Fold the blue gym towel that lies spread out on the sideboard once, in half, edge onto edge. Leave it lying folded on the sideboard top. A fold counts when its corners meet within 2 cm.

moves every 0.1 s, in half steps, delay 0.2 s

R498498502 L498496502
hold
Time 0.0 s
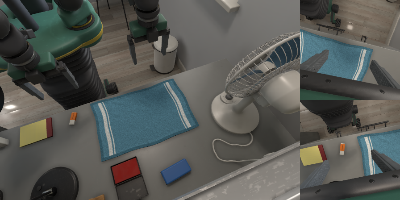C561 R415610321500600500593500537110e353503349 L496607357500600500593500537110e439499393

Re494502488
hold
Re494502486
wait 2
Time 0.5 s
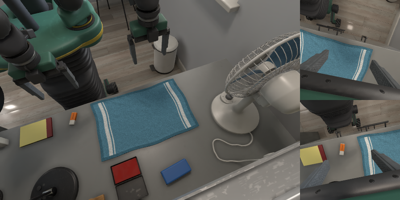C561 R415610321500600500593500537110e352503348 L496607358500600500593500537110e439499393

hold
B500502500
B499511500
B499523500
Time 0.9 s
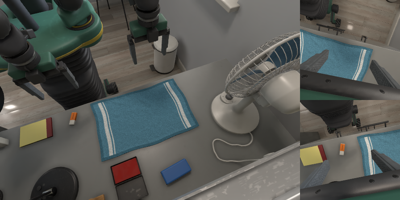C561 R415610321500600500593500537110e352503347 L496607357500600500593500537110e439499393

B498536500
B497547500
B497555499
B497560499
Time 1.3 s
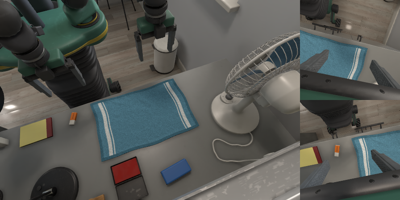C561 R424610325501600500593499537110e360503350 L505606362501600501593499537110e447499397

R502496502 L502500502 B497563500
B496562500
B497559500
B497553500
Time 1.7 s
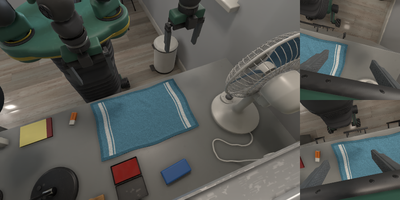C561 R450610337500600500593500537110e384503361 L531607373500600500593500537110e471499408

B498545500
B498534500
B499522500
B499510500
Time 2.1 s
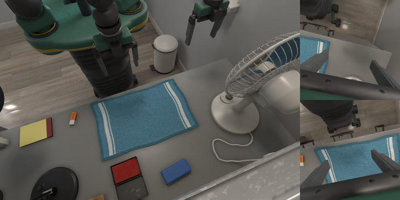C561 R472610347499600500593501537110e407503373 L553608384499600500593501537110e494499419

hold
hold
hold
hold
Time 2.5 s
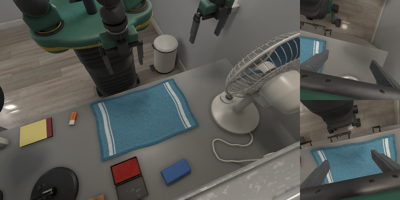C561 R473610348500600500593500537110e409503374 L554607384500600500593500537110e496498421

hold
hold
R500498502
hold
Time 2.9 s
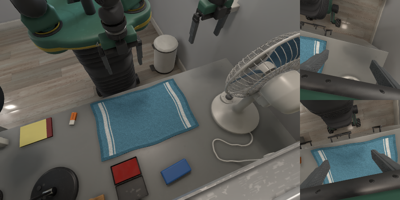C561 R473610348500600500593500537110e410503374 L554607384500600500593500537110e497499420

hold
R487498476498516500460 L477498481500484498460
R478500449496534502460 L457500461498468496460
R469504423494548502460 L442502436498456494460
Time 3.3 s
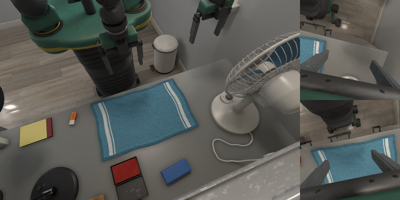C561 R473610348500600500593500536110e410503374 L554607384500600500592500538110e497499420

R463508409494552502460 L439508420496450494460
R459514399494556502464 L441516404496446494461
R458522395494558504500 L449524396496444494500
R460528393492558504500 L462532391496444494500
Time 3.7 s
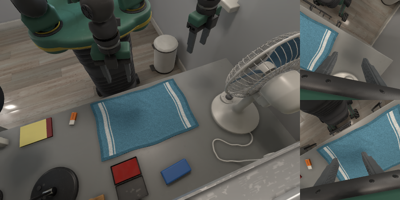C561 R467612331497600497600503503054e410504370 L543609370504600499575497566057e493498418

R460532393492558504500 L474540389496444494500
R460536395492560502500 L486548389496444494500
R459542397490560502500 L494552392494442494500
R461552401490558504500 L502558396494442492500
